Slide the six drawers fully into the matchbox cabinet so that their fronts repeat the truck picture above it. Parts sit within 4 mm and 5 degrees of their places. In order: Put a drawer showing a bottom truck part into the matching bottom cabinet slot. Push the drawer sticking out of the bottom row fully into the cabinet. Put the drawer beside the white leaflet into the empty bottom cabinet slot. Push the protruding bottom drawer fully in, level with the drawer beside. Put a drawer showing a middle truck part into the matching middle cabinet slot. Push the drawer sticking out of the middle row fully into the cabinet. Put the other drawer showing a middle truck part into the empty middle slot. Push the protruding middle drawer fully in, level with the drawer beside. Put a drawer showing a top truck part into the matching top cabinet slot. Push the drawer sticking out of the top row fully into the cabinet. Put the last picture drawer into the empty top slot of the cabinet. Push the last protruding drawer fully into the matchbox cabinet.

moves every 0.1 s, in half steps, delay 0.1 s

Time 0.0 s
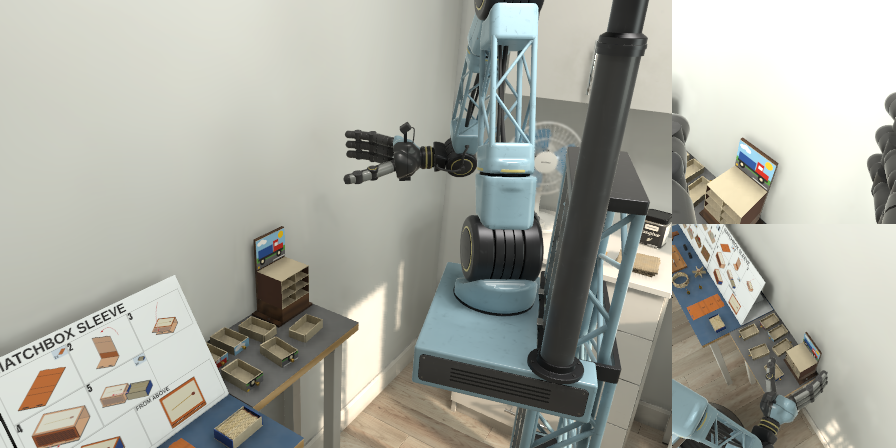C523 R514605601400507507505478597152t500408676i530590678m500590678r470590678e584501540

hold
Ri500503499r500503499
Ri500513494r500513494
Ri500520490r500520490
Ri500528483r500528483
Ri500521485r500521485
Ri500511491r500511491
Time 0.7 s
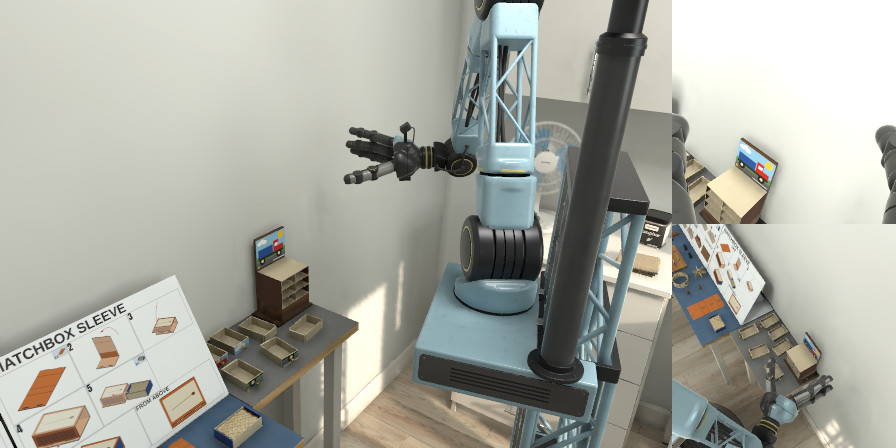C523 R514605601400507507505478597152t500407676i530619662m500590678r470619662e584501540

Ri500505496r500505496
Ri500503497r500503497
hold
R500498500i500505496r500505496
R500492500i500507494r500507494e500492500
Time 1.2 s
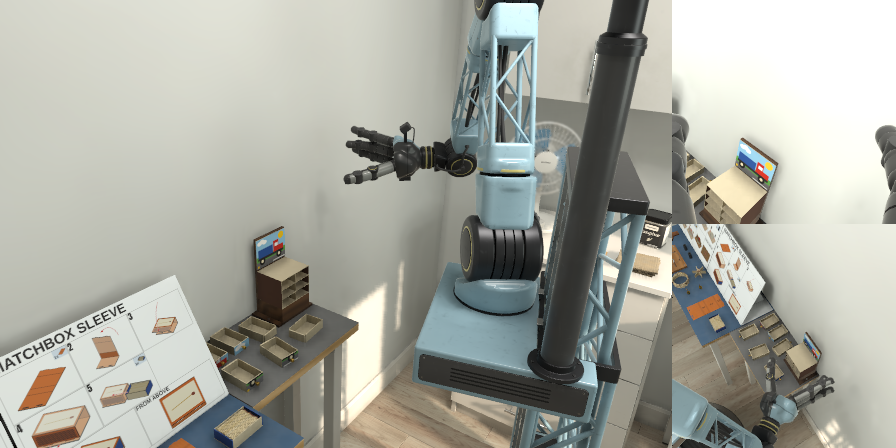C523 R514605602400507507505478597152t500407676i530619662m500590678r470619662e584501540

R500486500e500484500
R500478500e500478503
R500472500i500503497r500503497e501472502
R500464500e501464502
R500458500e500458500
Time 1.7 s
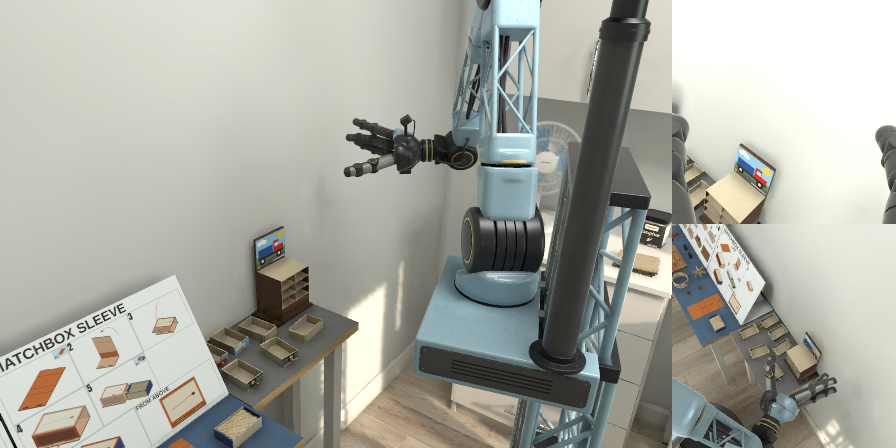C523 R514598602400507507505478597152t500407676i530623659m500590678r470623659e585494540

R500452500i500503497r500503497e499454496
R500448500e500454490
R500450500e500456490
R500456500e499458496
R500460500e498460501
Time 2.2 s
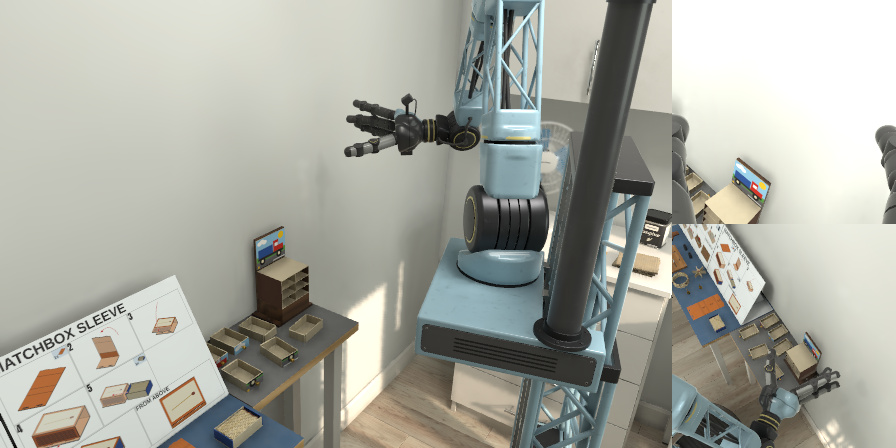C523 R514585602400507507505478597152t500407676i530622659m500590678r470622659e584482538

R500460500e501460502
R499458498e500460500
R500460500e500460500
R500462500e500460503
R500460500e501460502
